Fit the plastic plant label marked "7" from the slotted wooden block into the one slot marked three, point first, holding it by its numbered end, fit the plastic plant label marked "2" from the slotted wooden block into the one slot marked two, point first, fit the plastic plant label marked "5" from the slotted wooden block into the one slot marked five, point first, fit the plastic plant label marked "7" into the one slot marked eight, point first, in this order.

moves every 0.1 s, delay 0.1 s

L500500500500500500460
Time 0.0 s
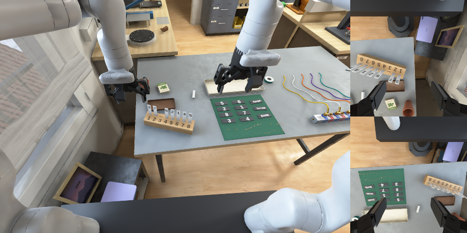C552 R548591350500600500400500494085e585512281 L458608354500600500400500494085e411517293

L501501501500498500460
L503502503500496500460
L505504505500491500500
L507506506500486500460
L509507508500483500460
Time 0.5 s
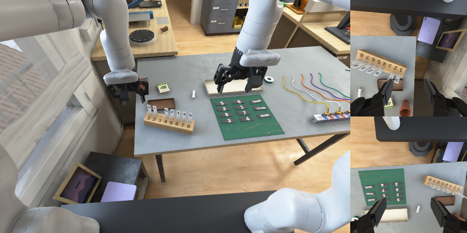C552 R548591350500600500400500494085e585512281 L460609356500600500401500483056e411518294

L511508510500482500471
L512510511500481500500
L512511511500481500500
L512511512500481500500
L512511512501481500500
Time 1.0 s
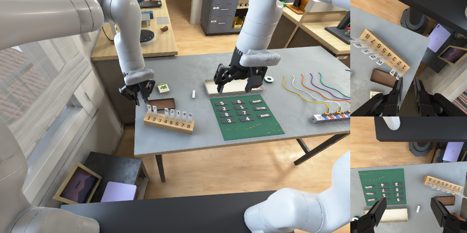C552 R548591350500600500400500494085e585512281 L466615362500600499414500450020e417521301

L512511511501481500500
L512511512501481500500
L511512511500481500500
L511513510500482500500
L510512509501482500500
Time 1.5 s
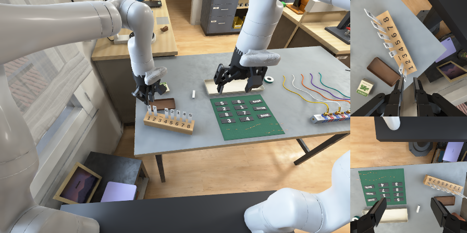C552 R548591350500600500400500494085e585512281 L473621368500600499438499422020e423525308

L509511507501481500500
L506510506500481500500
L504509504500482499500
L503507503501486499500
L502506501501491500500
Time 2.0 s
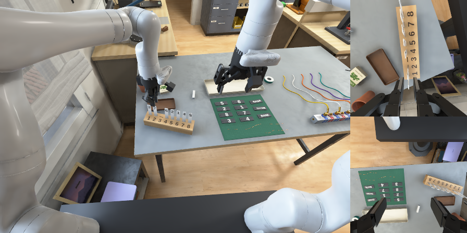C552 R548591350500600500400500494085e585512281 L476627371500600500469500405020e428527312

L500504500500495500500
L500502500
hold
L500501500
hold
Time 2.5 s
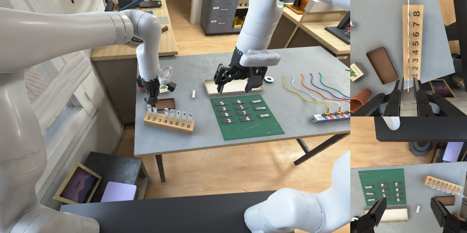C552 R548591350500600500400500494085e585512281 L477628372500600500475500403020e429528312

hold
L500501500
L500507500
L499515500
L498524500
L498527500
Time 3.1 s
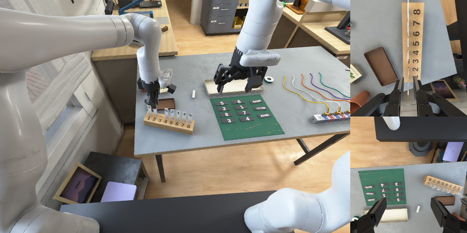C552 R548591350500600500400500494085e585512281 L476632371500600500475500403020e429528313

L498523500
L499515500
L500506500
L500502499
hold
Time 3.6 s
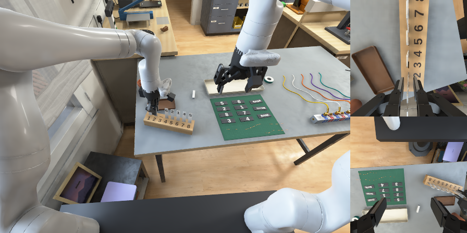C552 R548591350500600500400500494085e585512281 L476642371500600500475500403020e430530316

L500499500500500500480
hold
hold
hold
hold
hold
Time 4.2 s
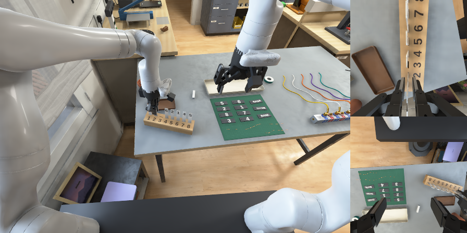C552 R548591350500600500400500494085e585512281 L476642371500600500475500403009e430530316

hold
hold
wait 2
L500495500
L500489500
L500483500
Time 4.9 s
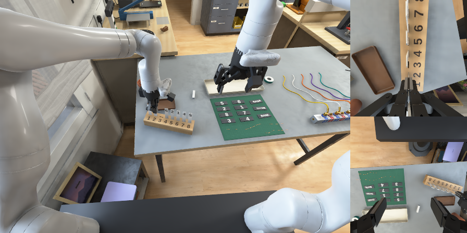C552 R548591350500600500400500494085e585512281 L476641371500600500475500403001e430530316

L500481500
L502480500
L505481499
L511488497
L516496496
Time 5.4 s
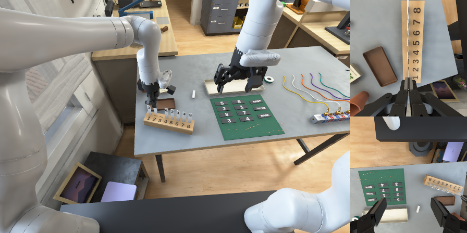C552 R548591350500600500400500494085e585512281 L477631371500600500475500403001e429528313

L515505497
L509510498
L504508499
hold
hold
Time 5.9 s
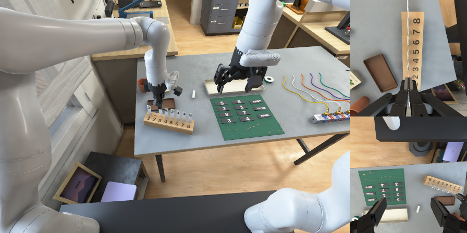C552 R548591350500600500400500494085e585512281 L483633370500600500475500403001e433529314

hold
hold
L500503500
L500506500
L499508500
L499506500
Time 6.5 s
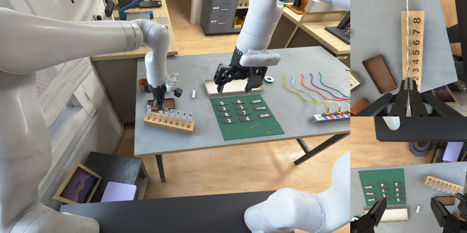C552 R548591350500600500400500494085e585512281 L483634370500600500475500403001e433530314

L500503500
hold
hold
L500506500
L500512500
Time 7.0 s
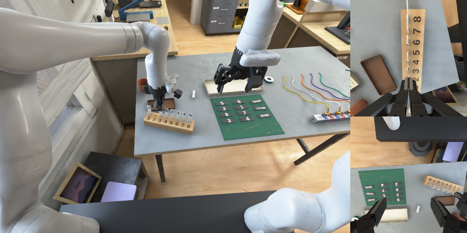C552 R548591350500600500400500494085e585512281 L483636370500600500475500403001e433530314

L499514500
L500511500501500500500
L500509500
L500507500
hold
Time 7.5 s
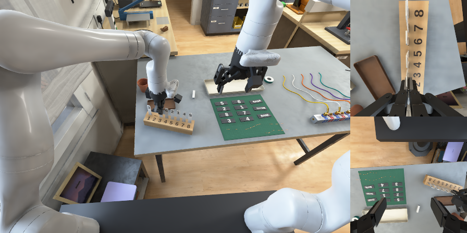C552 R548591350500600500400500494085e585512281 L483642370500600500475500403001e434531316

L500501500
hold
hold
L500501500
L500502500
hold
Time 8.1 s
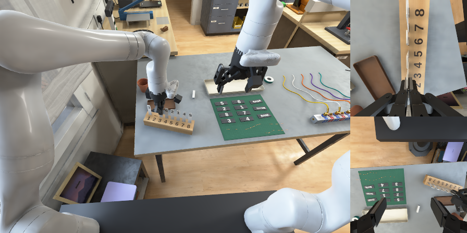C552 R548591350500600500400500494085e585512281 L483643370500600500475500403001e434531316

hold
L500502500500500500514
hold
hold
hold
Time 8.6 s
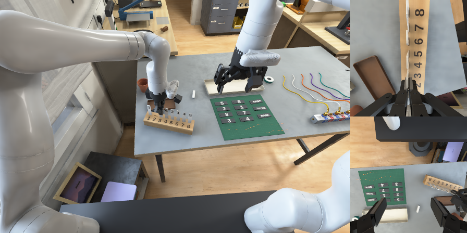C552 R548591350500600500400500494085e585512281 L483643370500600500475500403001e434531316

hold
hold
hold
hold
L500492500
L501482500
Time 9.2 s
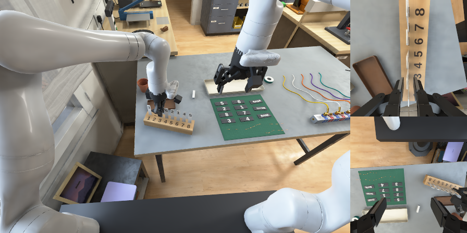C552 R548591350500600500400500494085e585512281 L483642370500600500475500403020e434531316

L506471499
L512468496
L523475494
L530489493
L525499493
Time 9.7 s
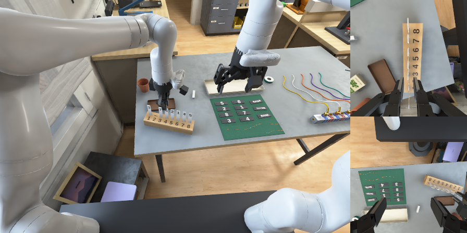C552 R548591350500600500400500494085e585512281 L490629368500600501475501403020e435529313

L516501496
L508500499
hold
hold
hold
L499510500
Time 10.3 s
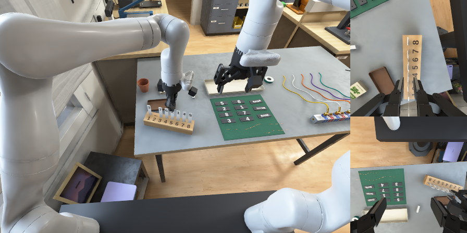C552 R548591350500600500400500494085e585512281 L496629366500600500475500403020e440531314

L500521500
L499533500
L500536500
L500530500
L500519500
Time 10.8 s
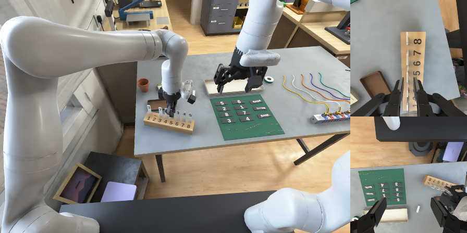C552 R548591350500600500400500494085e585512281 L496644366500600500475500403020e442535318

L500507500
L500503500
hold
L500500500500500500480
hold
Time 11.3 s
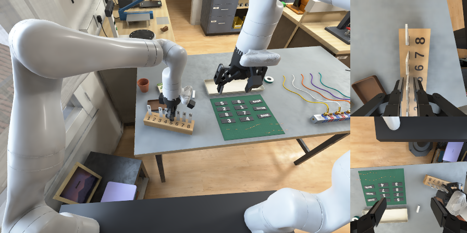C552 R548591350500600500400500494085e585512281 L496647366500600500475500403020e442535318

hold
hold
hold
hold
hold
hold
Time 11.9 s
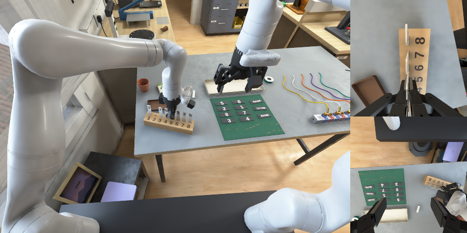C552 R548591350500600500400500494085e585512281 L496647366500600500475500403001e442535318

L500493500
L500484500
L500470500
L500460500
L499452501
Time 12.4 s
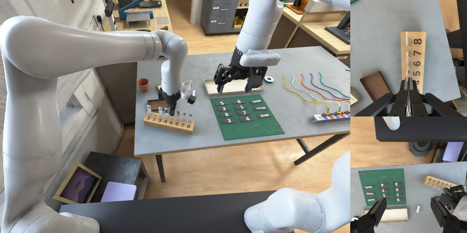C552 R548591350500600500400500494085e585512281 L496637366500600501475501403001e441533316

L495453501
L480464505
L464479509
L455499512
L460514510
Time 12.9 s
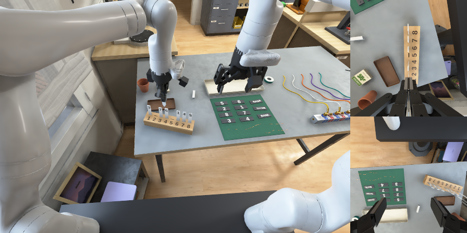C552 R548591350500600500400500494085e585512281 L485619369500600501475501403001e435528311

L475532506
L490540503
L498537500
L499525500
L500512500
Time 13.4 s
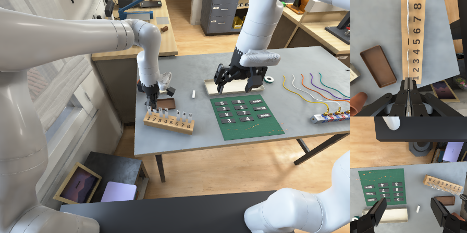C552 R548591350500600500400500494085e585512281 L476636371500600500475500403001e429529314

hold
L500501500
hold
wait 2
L500502500
L500505500
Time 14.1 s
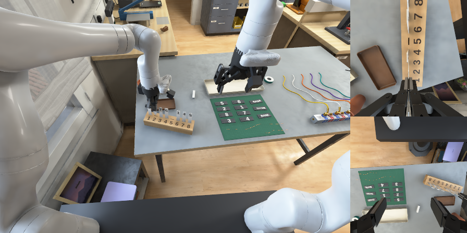C552 R548591350500600500400500494085e585512281 L476638372500600500475500403001e429529315

L500507500
L500507500
hold
hold
hold
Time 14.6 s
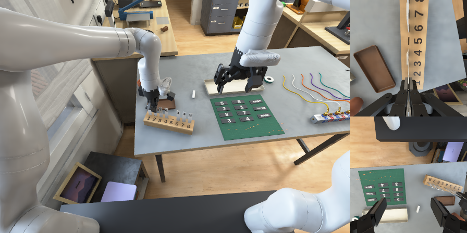C552 R548591350500600500400500494085e585512281 L475641372500600500475500403001e430530316

L500506500
L500512500
L500514500
L500511500
L500510499
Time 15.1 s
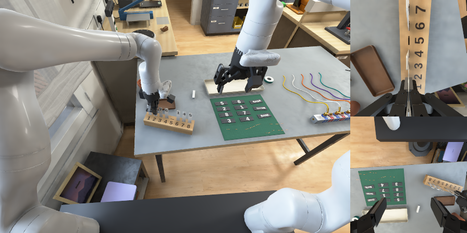C552 R548591350500600500400500494085e585512281 L476645372500600500475500403001e430531317

L500508500
hold
L500503500
hold
hold
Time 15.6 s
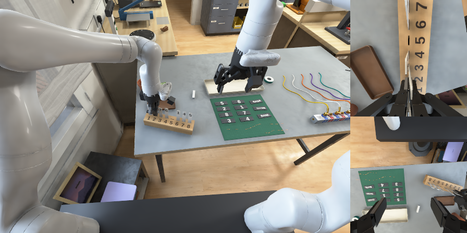C552 R548591350500600500400500494085e585512281 L476647372500600500475500403001e430532318

L500503500500500500514
hold
hold
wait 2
L500499500
hold
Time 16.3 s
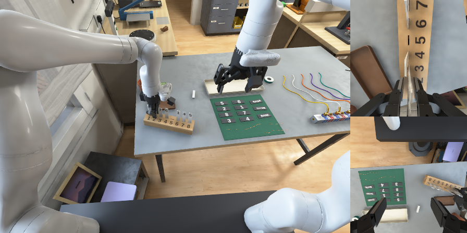C552 R548591350500600500400500494085e585512281 L476648372500600500475500403020e431532318

hold
hold
L500488500
L501475500
L505461500
L512458497499500500500
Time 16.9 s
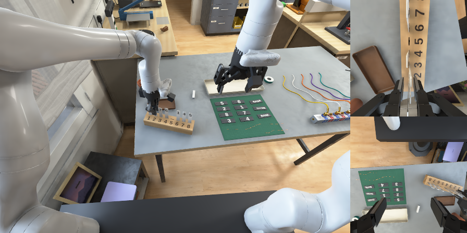C552 R548591350500600500400500494085e585512281 L476640372500600501475501403020e430530316

L530467492
L546484487
L553497485
R500500500 L553501487
L552503487
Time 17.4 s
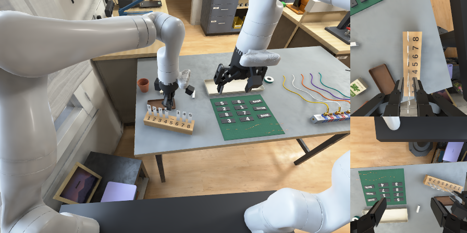C552 R548591350500600500400500494085e585512281 L499628366500600500475500403020e442532314

L548502487
L536501490
L523501494
L510501498
hold
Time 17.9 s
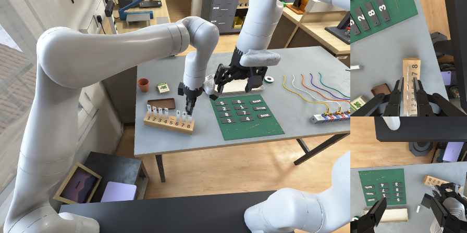C552 R548591350500600500400500494085e585512281 L516629361499600500475500403020e453537315

hold
hold
hold
hold
L500509500
L500520500
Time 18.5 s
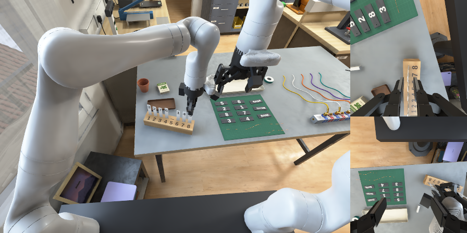C552 R548591350500600500400500494085e585512281 L516629361500600500475500403020e453537315

L499533500
L499536501
L500530500
L500519500
L500509500
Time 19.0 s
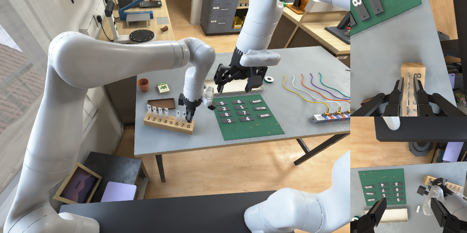C552 R548591350500600500400500494085e585512281 L516645361500600500475500403020e455541318

hold
hold
L501499499500500500480
hold
hold
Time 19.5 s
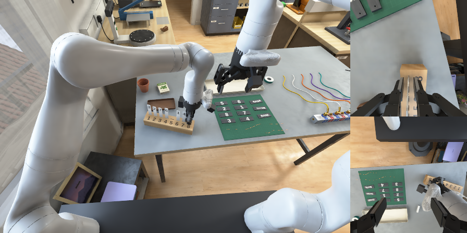C552 R548591350500600500400500494085e585512281 L516647361500600500475500403019e455541319

hold
hold
hold
hold
hold
L500493500
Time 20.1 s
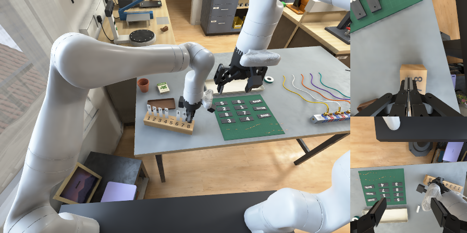C552 R548591350500600500400500494085e585512281 L516647361500600500475500403001e455541319

L500483500
L500469501
L499460500
L499454500
L495453501
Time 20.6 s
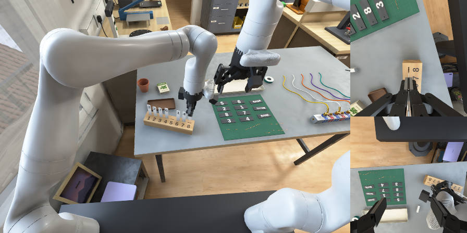C552 R548591350500600500400500494085e585512281 L516629361500600500475500403001e453537315

L480464505
L464479510
L456496513
L459515511
L475533505
